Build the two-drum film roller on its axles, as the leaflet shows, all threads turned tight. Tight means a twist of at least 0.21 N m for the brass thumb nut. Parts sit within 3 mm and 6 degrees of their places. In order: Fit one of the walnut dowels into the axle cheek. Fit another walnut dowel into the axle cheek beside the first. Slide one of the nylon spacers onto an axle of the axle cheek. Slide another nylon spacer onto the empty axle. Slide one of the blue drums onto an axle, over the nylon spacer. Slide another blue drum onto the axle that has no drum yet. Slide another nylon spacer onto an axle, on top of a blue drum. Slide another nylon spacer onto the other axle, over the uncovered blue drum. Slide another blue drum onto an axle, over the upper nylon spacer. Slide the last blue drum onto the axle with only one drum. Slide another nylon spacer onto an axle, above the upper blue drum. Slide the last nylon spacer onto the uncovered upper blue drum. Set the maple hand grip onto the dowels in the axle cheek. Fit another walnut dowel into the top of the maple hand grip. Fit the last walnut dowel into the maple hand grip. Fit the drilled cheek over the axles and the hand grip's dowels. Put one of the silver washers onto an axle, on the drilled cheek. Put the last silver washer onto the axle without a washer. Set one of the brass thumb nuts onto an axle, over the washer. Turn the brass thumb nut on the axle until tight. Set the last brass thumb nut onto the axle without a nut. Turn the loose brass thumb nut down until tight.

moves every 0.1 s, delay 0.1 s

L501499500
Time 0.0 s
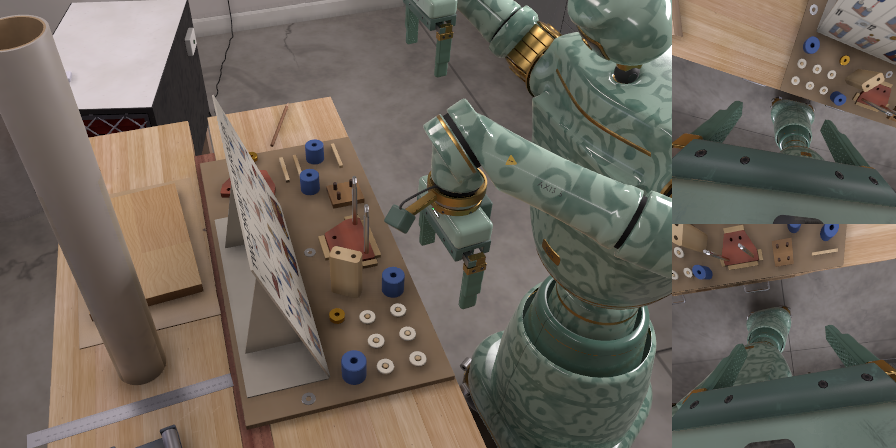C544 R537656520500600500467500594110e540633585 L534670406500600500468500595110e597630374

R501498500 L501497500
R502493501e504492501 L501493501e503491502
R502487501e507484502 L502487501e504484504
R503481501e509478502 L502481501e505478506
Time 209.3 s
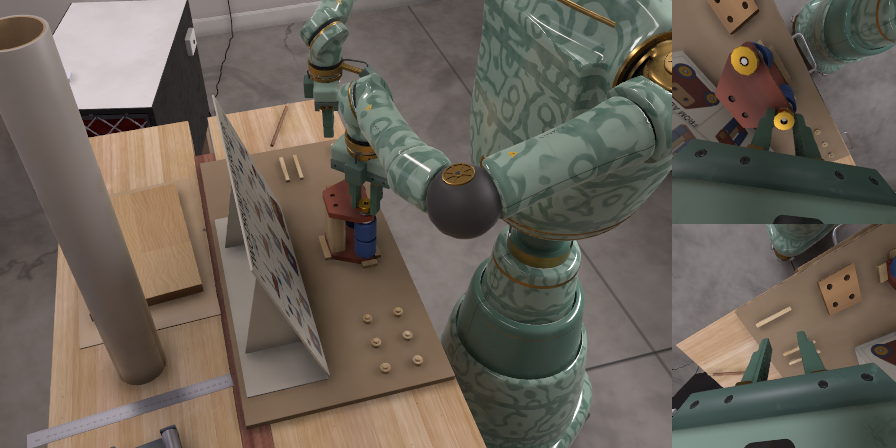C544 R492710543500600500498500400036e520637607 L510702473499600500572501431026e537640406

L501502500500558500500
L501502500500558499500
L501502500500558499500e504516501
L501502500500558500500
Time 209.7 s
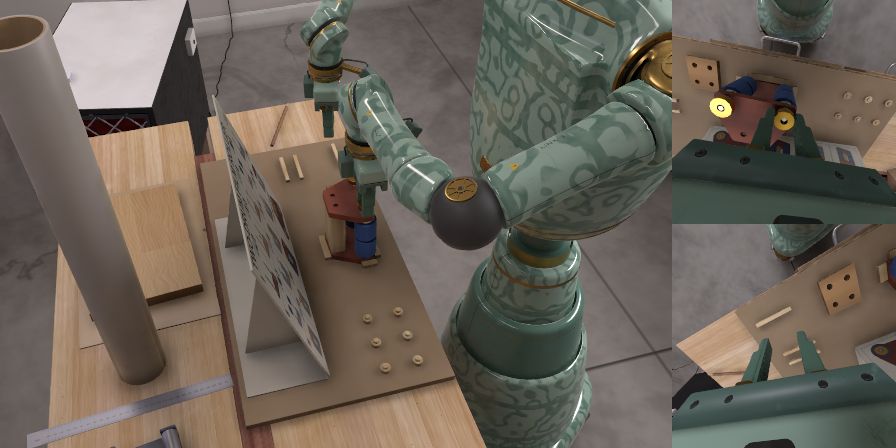C544 R492710543500600500498500400036e520637607 L510702473500600501497501400026e539645407

L502502500500557500500
L501502500500557500500
L501502500500557500500
L502502500500557499500e505515504
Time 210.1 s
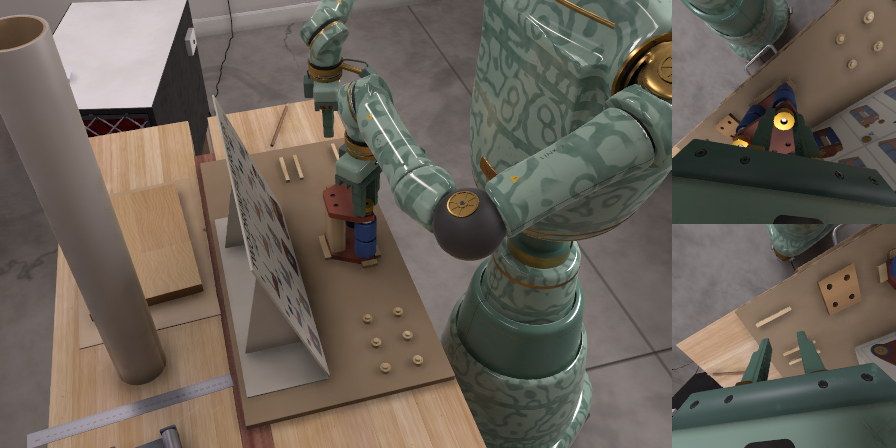C544 R492710543500600500498500400036e520637608 L510702473500600501424501435026e540650407

L502502500500558499500
L501502500500554499500
L501502500500534500500
L501502500500513500500
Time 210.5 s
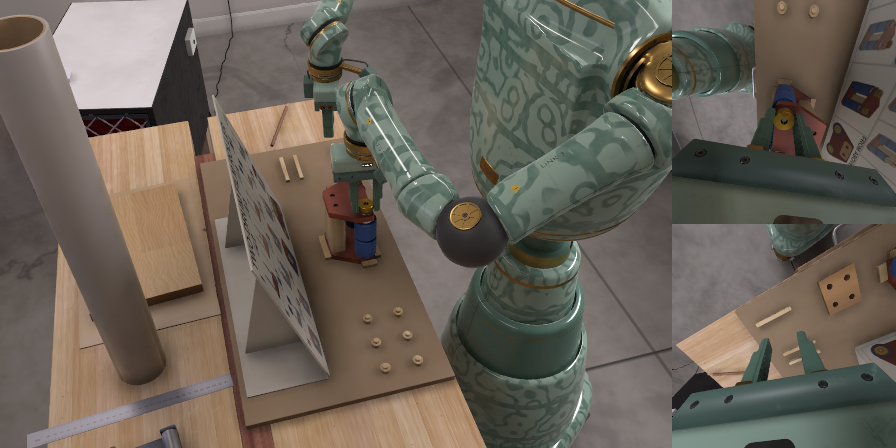C544 R492710543500600500498500400036e520637608 L510702473501600501400501500026e541653409

hold
hold
L501502500500500500510
hold
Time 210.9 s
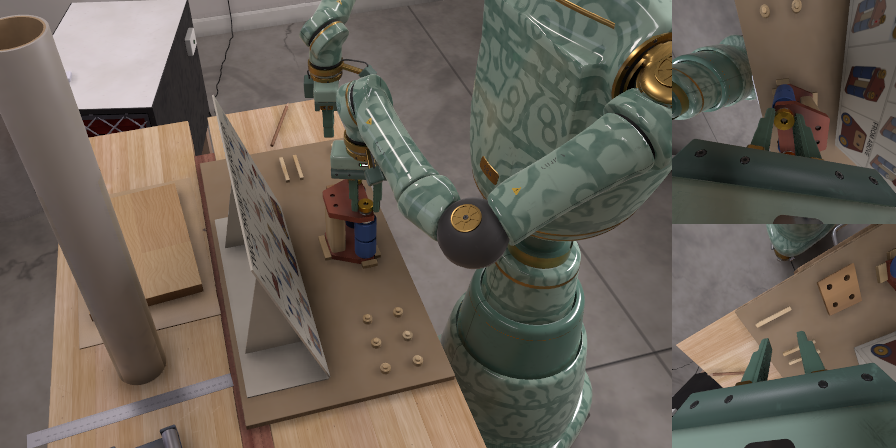C544 R492710543500600500498500400036e520637608 L510702473500600501401500512031e542654409

L501501499500496500500
L501499499500478500500
L500499500500457500500
L500498500500447500500
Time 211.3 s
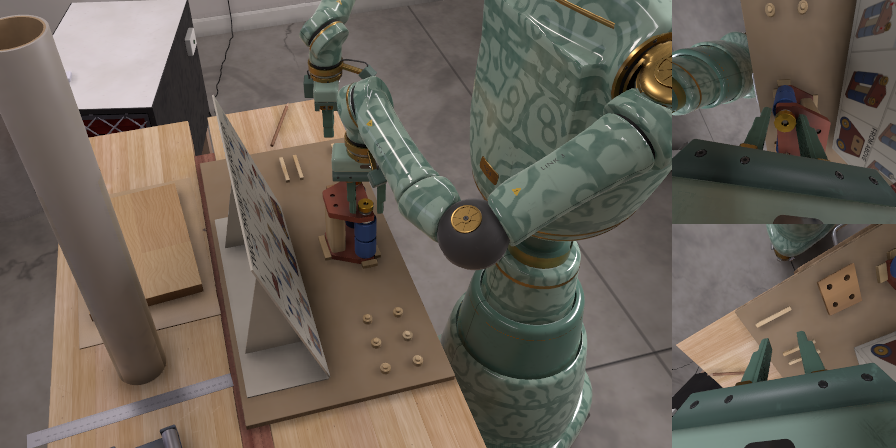C544 R492710543500600500498500400036e520637608 L510703473500600501400501491036e541652408

L500499500500444500500e497491498
L500499500500444501500
L500499500500444501500
L500499500500445500500
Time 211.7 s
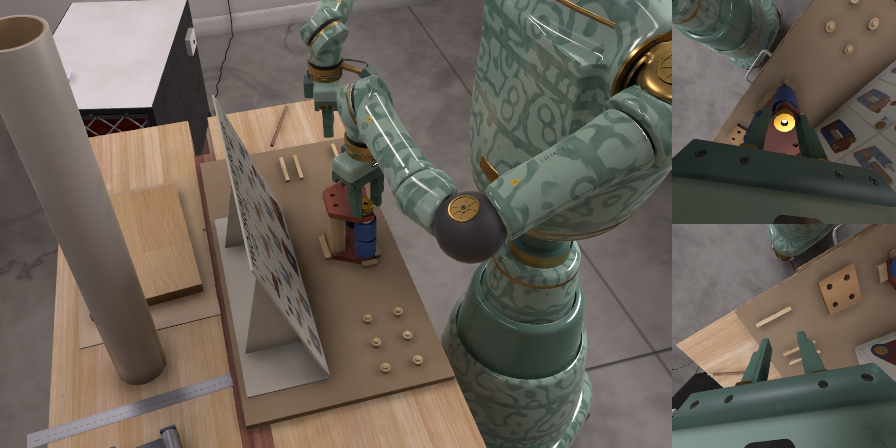C544 R492710543500600500498500400036e520637608 L510702473500600501438500421036e540648407

L500499500500445500500
L501499500500445500500
L501498500500445500500
L501499499500444500500e497490500
